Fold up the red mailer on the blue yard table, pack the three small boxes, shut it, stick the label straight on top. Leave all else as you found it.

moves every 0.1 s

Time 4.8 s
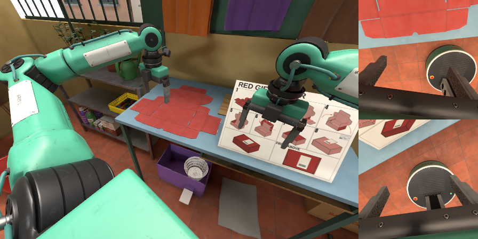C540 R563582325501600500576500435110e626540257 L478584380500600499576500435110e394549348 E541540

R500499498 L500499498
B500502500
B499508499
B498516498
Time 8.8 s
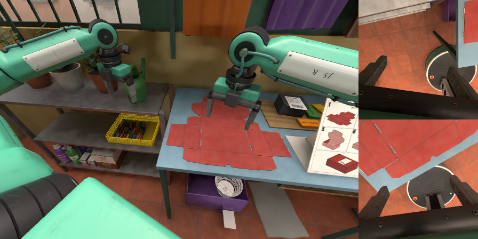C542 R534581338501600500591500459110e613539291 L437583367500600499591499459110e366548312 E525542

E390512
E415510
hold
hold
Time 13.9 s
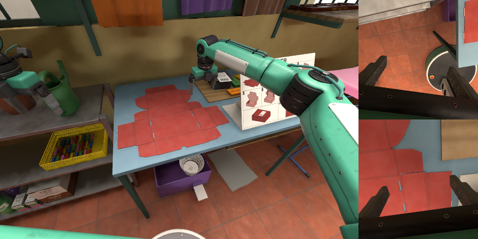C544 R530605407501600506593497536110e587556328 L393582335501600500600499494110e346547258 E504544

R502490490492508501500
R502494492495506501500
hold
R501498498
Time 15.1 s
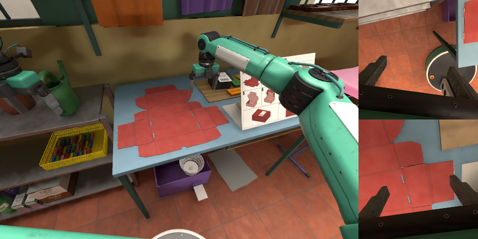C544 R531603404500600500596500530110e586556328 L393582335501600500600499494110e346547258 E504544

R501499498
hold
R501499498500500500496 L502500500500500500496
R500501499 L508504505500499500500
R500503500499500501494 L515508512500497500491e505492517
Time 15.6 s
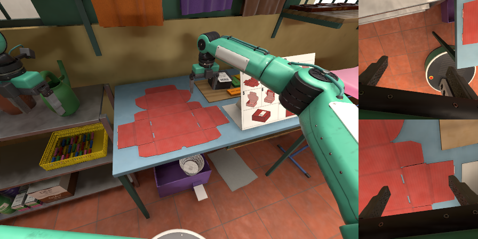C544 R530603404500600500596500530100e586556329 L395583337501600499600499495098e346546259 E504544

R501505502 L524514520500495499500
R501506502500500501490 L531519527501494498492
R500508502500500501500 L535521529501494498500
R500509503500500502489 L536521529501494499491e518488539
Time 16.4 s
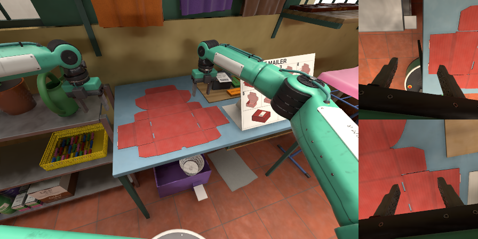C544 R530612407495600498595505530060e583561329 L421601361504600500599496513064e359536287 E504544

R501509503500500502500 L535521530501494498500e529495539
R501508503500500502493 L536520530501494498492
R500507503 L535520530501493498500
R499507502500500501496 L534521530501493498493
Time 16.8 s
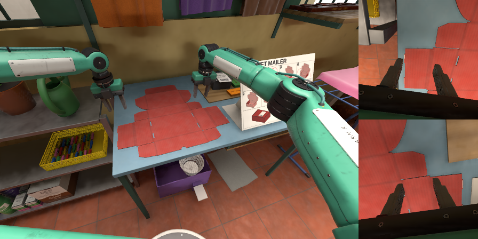C544 R529616409493600498595507530048e581563329 L435610374507600501597493522048e371535302 E504544

R499506501 L532519527501494498500
R500505500499500501497 L529516524502495499497
R501503500 L522511518502496499500e524503521
R501501500500500501500 L515508512501497499500
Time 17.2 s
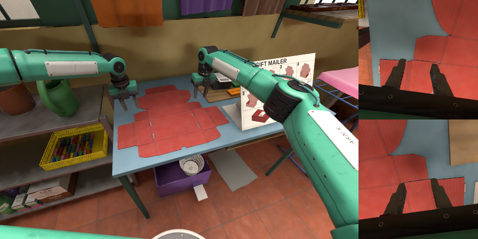C544 R529618410492600496595509529045e579564329 L445617383508600502595492529045e382537313 E504544

L508503506
hold
hold
hold
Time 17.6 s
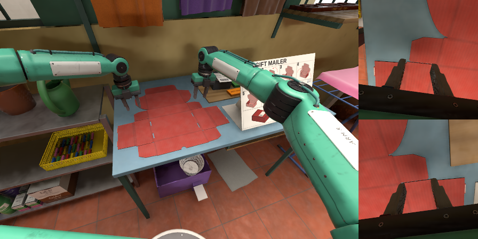C544 R529618410492600497595509530045e579565329 L446618385509600503595491529045e384537315 E504544

hold
hold
L501498498
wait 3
R501509503 L499510502500499500500
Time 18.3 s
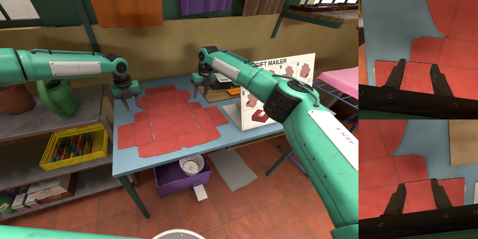C544 R529618410492600497595509530045e579565329 L447618384509600503595491529045e384537315 E504544

R500519507501499500500 L499522504
R499527507 L499531504500499501500
R499527503 L500531502
R501520500 L501523500e506511507
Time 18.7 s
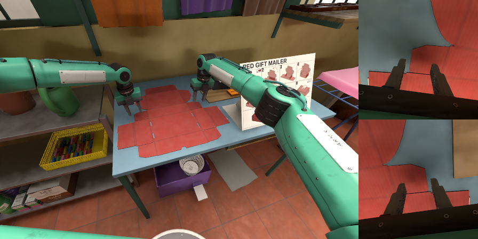C544 R528628413492600497595509531045e574570329 L446629386508600502595492531045e385543317 E504544

R500513498 L502514499e505506505
R499507497 L503508499e506504505
R497506497 L504506500
R495504497 L507503501
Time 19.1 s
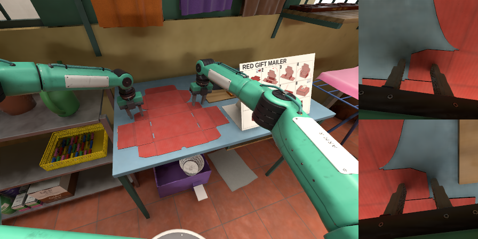C544 R528632413492600498595509531045e573572330 L446634386507600503595492531046e387544319 E504544

R493502496 L510503502
R494502497
hold
hold
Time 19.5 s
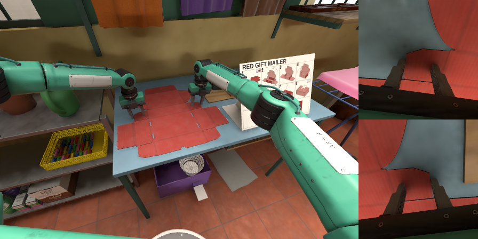C544 R526632413493600498595508530046e572572330 L448634387506600502595494531047e389544321 E504544

R501491499e497494501 L503492500
R503480499e501487501 L501481499
R504473499 L499474498
R505475498 L497476496
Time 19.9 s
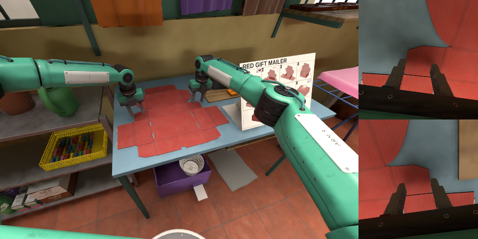C544 R527626412492600498595508531045e573568329 L448628386507600502595492531045e387542318 E504544

R503485499 L498484498
L500494499
hold
hold
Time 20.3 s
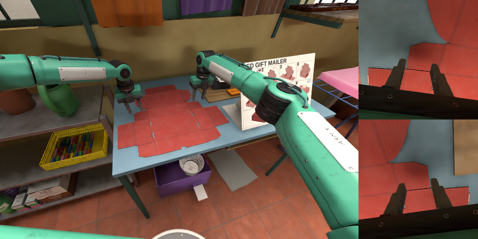C544 R527623413492600497595509531045e573566330 L447625386508600503595492531045e386541317 E504544

R503503499 L499504499500500499500
R505508499 L497509499
R504513499 L497514499
R503514499 L499515500e504505504
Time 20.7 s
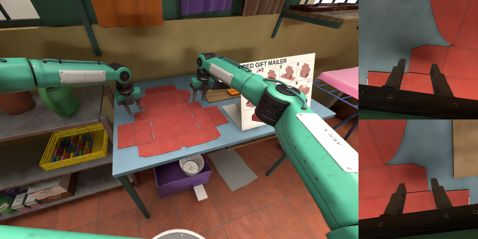C544 R528626413492600497595509531045e574568330 L446628386509600503595491531045e385543317 E504544

R501513498 L501514499
R500511498 L502511499
R498509498 L503508499
R497506497 L504505500
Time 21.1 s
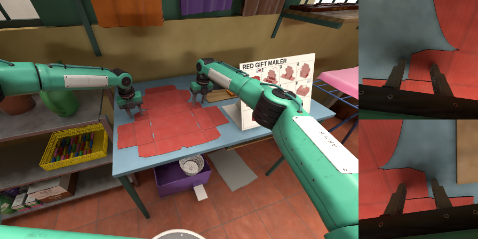C544 R528632413492600497595509531045e572571330 L446634387509600503595491531045e386544319 E504544

R495503496 L507504501
R494501496 L510504502
R495501497 L510504502
hold
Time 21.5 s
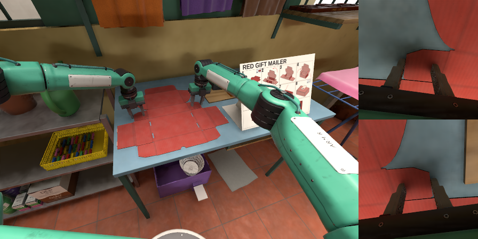C544 R526632413492600498595508530046e572572330 L448634388507600502595493531047e389545321 E504544

hold
R497499494 L504500496
R494497489 L501497491
R493496481 L500496482
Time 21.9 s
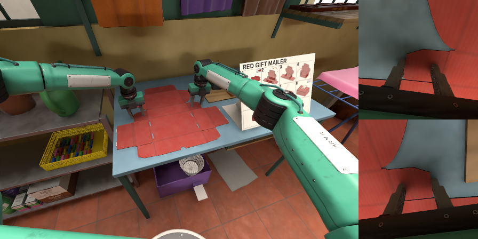C544 R525632411493600498595508530047e574572329 L447634386507600502595493531046e387544319 E504544

R492495475 L498495476
R491495472 L498495474
R491496472e519499497 L497496474e487495489
R492497474e516498497 L498496476e489496490
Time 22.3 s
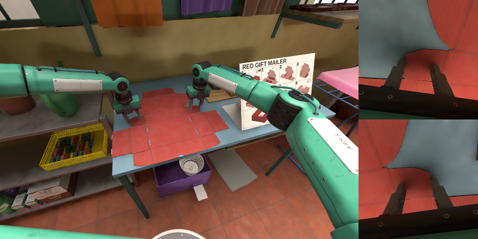C544 R523631401493600498595507530047e585571328 L445633376508600503595492531046e380542314 E504544

R493496477 L499495480e488503491
R494494484 L501494486e490509494
R494491490 L503491493e494508497
R493486494 L506486498e500501500
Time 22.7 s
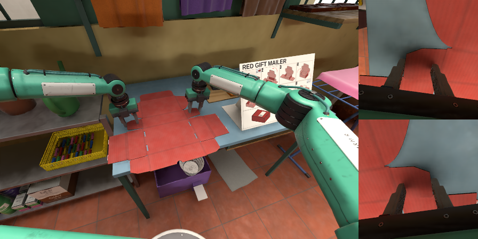C544 R522629395493600498595507530047e590570327 L444631370508600503595492531047e376544310 E504544

R491482495499500502500 L509481500
R487479494498500505500 L514478502501500496500
R484478493498500508500 L517478503502500493500
R480480492497500509500 L521480504503500490500
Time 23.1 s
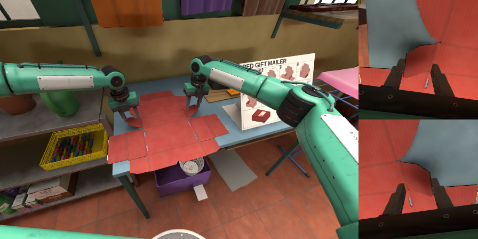C544 R518621394488599497595512530047e589567328 L447622371511599504594488531047e376542310 E504544

R476484491497499510500 L525483506503501490500
R473488490496499510500 L528488507503501489500
R472494490496500511500 L531493507503500489500e506505507
R471500490496500511500 L531500507503500489500e507506508
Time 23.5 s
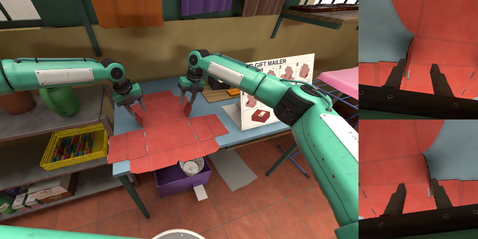C544 R508614391477597493592525530045e587567329 L457615375524597508592475530045e376542311 E504544

R472506491496500511487 L530507507503500489486e507511509
R477515492496500511500 L524516505502500489500e503517507
R484519494497500510487 L518521503502500490485e501518505
R489521496 L512522502502500494500
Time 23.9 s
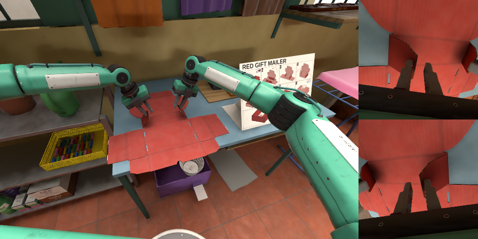C544 R499618388463592488588539528018e585574328 L467620377537592511588461529018e378546313 E504544

R493520496500500502495e495513499 L509520501502500498495
R495521496e495509499 L506520500
R497519497 L505519500
R499515498 L503515500
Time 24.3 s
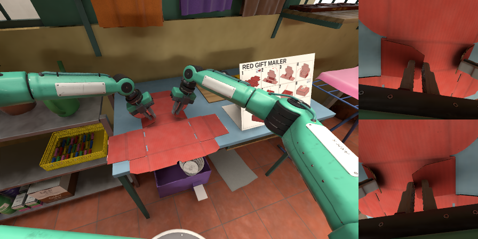C544 R496627387462592488587540528013e584578328 L469628378539591513587459528013e380550315 E504544

R499510499 L502510500
R500504499 L502504500
R500501499500500500504 L501501499500500500504
R502492498500500499500 L500493497499500501500
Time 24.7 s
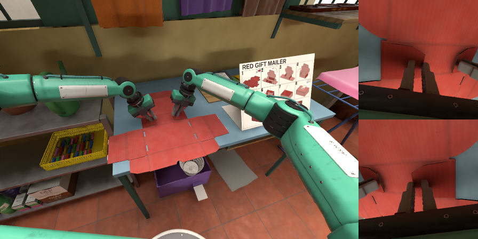C544 R495629387462592488587540528016e584580328 L470630379539591513587459528016e380551316 E504544

R506482498501500497510 L497483494498500503510
R510466496502500495500 L494466491498500506500
R514457493502500493506 L493457487498500508506e501473495
R522462484502500492500 L492463475498500508500e499473492
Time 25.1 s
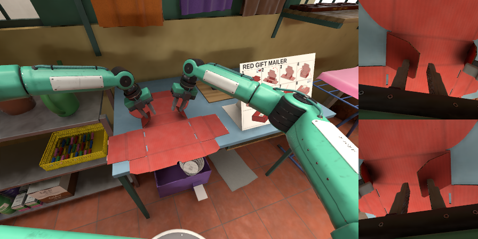C544 R499618385468594490590534529032e586572328 L468619375532594510589466529032e379544313 E504544

R529476475502500492503e527480495 L491476463498500508503
R534492468502500493500e537490490 L491491455497500507500
R535500464502500494503e540495487 L491500451498500506503
R536506463501500495500 L492506449498500506500
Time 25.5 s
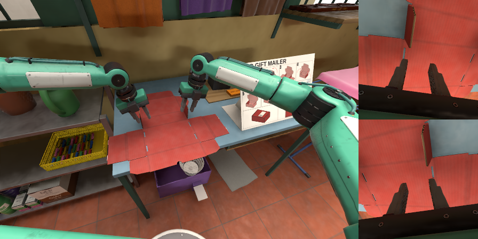C544 R512612374478597494593523530038e601566324 L464614358523597508592476530038e375537307 E504544

R536506462501500495500 L491507449498500506503
R536506462501500495500 L492506450498500506500
R536506462501500495505 L492506449498500505500e491497489
R536507462500500495500 L492506449498500505500e493495490
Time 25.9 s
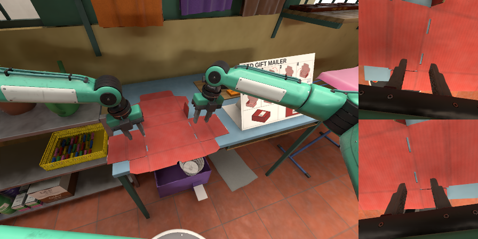C544 R527615359485599496594516530043e618566316 L461616337515599505594484530041e369536301 E504544

R534508463500500495500 L492508451498500505504
R529517469501500495500 L493517459498500505500
R522526476501500496500 L495526469498500504500
R512531487 L498530483
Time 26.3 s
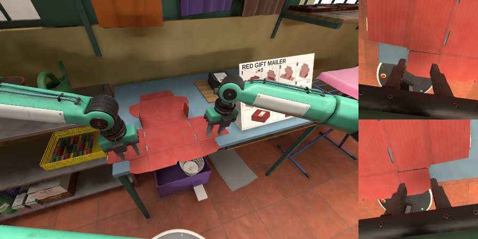C544 R539622347491600498595509530043e629569309 L458623321509600503595490531045e368538300 E504544

R504529495499500499503e501512498 L500528493
R500521499e498507501 L500521499
R499514499 L501514500e502512506
R498508498 L503508500e501514505
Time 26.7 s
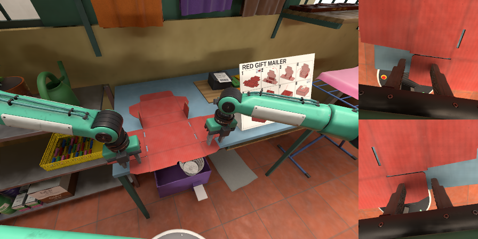C544 R540631345492600497595509530046e629572308 L458633319509600503595491531045e369543303 E504544

R497506498 L504506500e501513505
R494503497 L507505501
R492503497 L510505502
R493503497500499501497 L510505502
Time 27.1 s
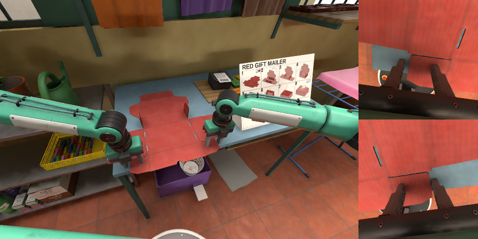C544 R538633345493600498595507530048e628573310 L459633320506600502595493531048e371545307 E504544

hold
hold
L505504501501500496507
hold
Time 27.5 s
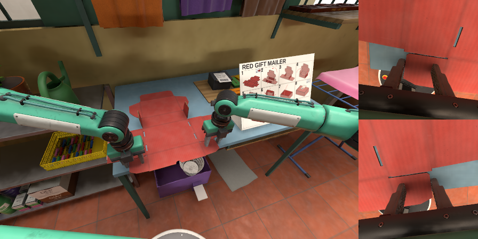C544 R538632345493600499595507530045e628573310 L460633320506600502595494531048e372545307 E504544

hold
R497499498 L504499501
R496495498 L504495501
R495490498 L503490500
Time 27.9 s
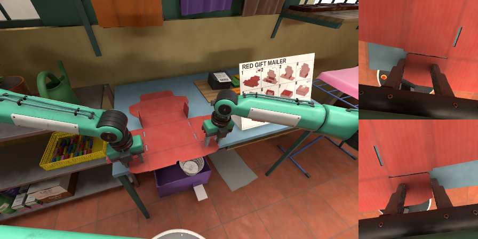C544 R538632345493600498595507530046e627573309 L460633320508600502595492531047e370545306 E504544

R494485497 L504485499
R493483496 L507482500
R491481495499500502500 L509480502
R487480494498500505500 L513479504502500496500
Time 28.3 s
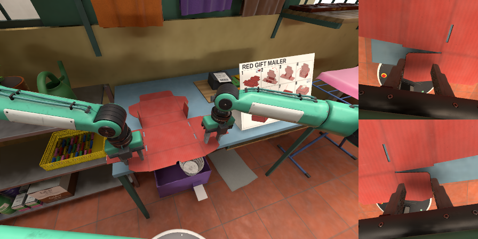C544 R536625344493600498595507530046e627570310 L461626320507600502595492531047e371542305 E504544

R483479494497500508500 L516479505503500492500
R479481493497500510500 L520480506503500490500e499495497
R476484492497499510500 L524483507503500489500
R473489491497499511500e494504504 L528487508504500489500
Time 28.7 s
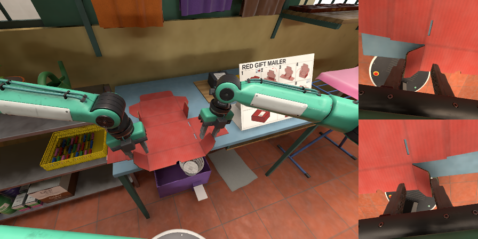C544 R529616343483598495594517530045e626569312 L468618323517598505594482531047e371539305 E504544

R471494491496500511500e493505505 L529493509504500489500
R470500490496500512500 L530500509503501489500
R471507491496500511488 L529506509503501488486
R477515493496500511500 L524515508503500489500
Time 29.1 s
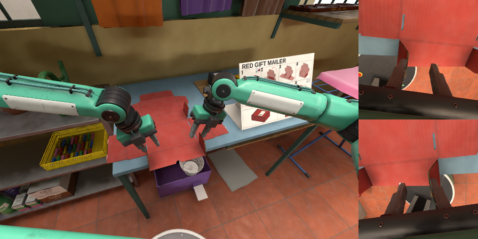C544 R518613339470595491590532529034e622570314 L479614326530595509590468529032e374540308 E504544

R483520494497500510485 L518520505503500490487e503516508
R489522495 L512521502503500493500e503514507
R493521495499500503494 L508520500502500497494e504512508
R495521496 L506521500e507512510
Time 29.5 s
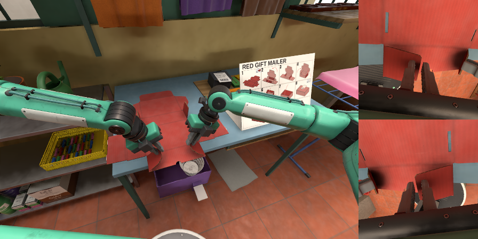C544 R513623337461591488587541528013e622578313 L484623327539591512587459528013e375546311 E504544

R496519498500500500500 L505519501e507511509
R498515499 L503515500e504509506
R499511499 L501511500e503506504
hold
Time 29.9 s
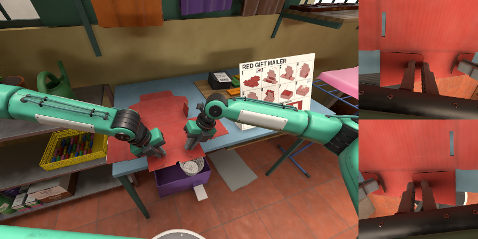C544 R511629336461591488587541528013e621581313 L486630328539591512587459528012e377550313 E504544

R500501499500500500505 L500501500500500500506
R502492500500500498500 L498492499499500502500
R504480502501500496515 L494480499498500504511
R507464505502500494500 L490464500498500506500
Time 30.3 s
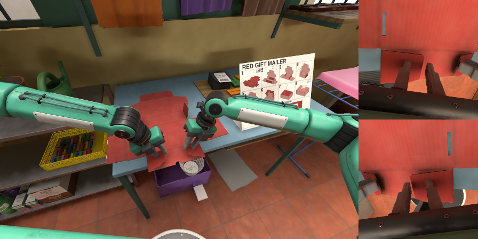C544 R512626337464592488588538528028e620579313 L485627328537592511588462528028e377547313 E504544

R511456508503500492519 L485456500498500508518
R520462519503500491500 L473462504498500509500e490477483
R528475529503500491518 L461475509497500509519e481486477
R533488537502500492500 L452488513497500508500e475498473
